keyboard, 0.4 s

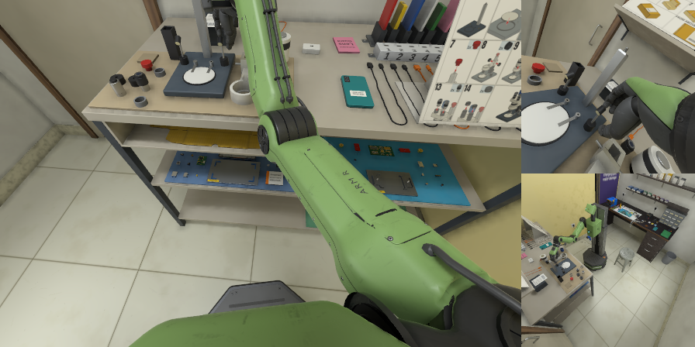R -95 255 638, -12 95 28, -37 -31 88, 34, tips 14 24 124, 25 75 126, 6 70 125, -10 40 66. Base. Camera 366, 0 82 58, 100 0 0

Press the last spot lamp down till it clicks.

> d1 f9 x15 index -2 -4 -1
